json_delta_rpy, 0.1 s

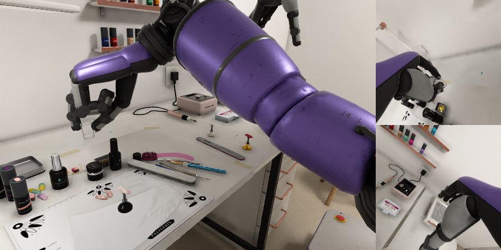R 660 70 299, 0 0 -100, 100 0 0, 168, tips 26 -18 216, 37 182 218, 7 183 219, -22 184 213, -49 181 180. L 772 754 77, 15 13 -98, -72 -67 -20, 0, tips 36 -96 207, 36 -145 220, 9 -70 112, -17 -67 104, -37 -66 95. Camera 234 1041 314, 61 -71 -36, -75 -66 4

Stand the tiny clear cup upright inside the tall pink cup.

{"left": {"position": {"x": -8.6, "y": -12.3, "z": 14.5}, "rotation": {"roll": 0.1, "pitch": 0.0, "yaw": -0.2}}}
